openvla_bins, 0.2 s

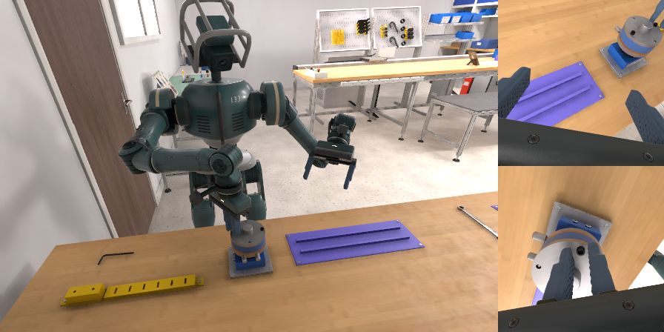R -44 168 673, 4 87 48, -66 -34 67, 17. L 230 41 753, -39 86 -33, -86 -21 47, 110. Base. Camera 604, -4 -87 -48

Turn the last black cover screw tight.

128 126 127 125 58 89 40 128 128 128 128 128 128 254 128 128 128
